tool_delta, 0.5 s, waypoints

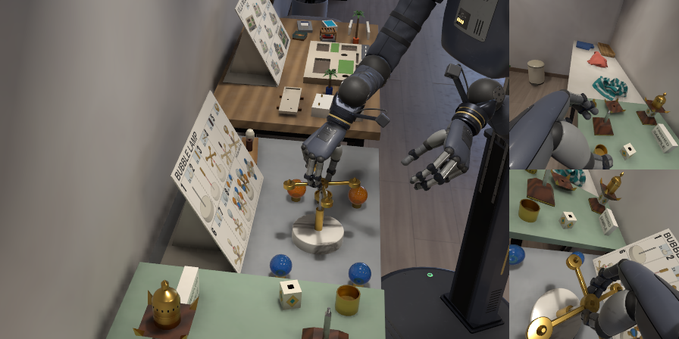R 180 888 1330, -1 100 1, -72 0 -70, 23, tips 16 28 124, 23 65 125, 8 65 125, -10 42 56, -22 41 51. L 325 714 1110, -77 63 -7, -6 4 100, 64, tips 15 -7 125, 24 -86 125, 6 -86 125, -10 -40 66, -21 -39 60. Camera 1864, 1 54 84, 100 -2 0

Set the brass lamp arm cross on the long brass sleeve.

R501500502500497505486t503531488i499486495m498484493r500500500l501499501 L500500500500500500499t500500500i500500500m500500500r500500501l500500500
